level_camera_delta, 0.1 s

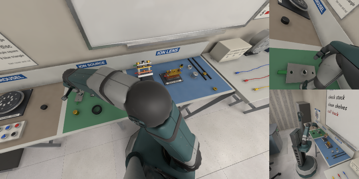R -374 504 297, -3 100 2, -86 -4 51, 49, tips 16 3 124, 15 91 126, 6 43 74. Base. Head 23 58. Camera 547, 0 85 53, 100 0 0

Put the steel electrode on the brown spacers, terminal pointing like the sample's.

R503500498499500499501t500500500i500500499m500500499 B500500500
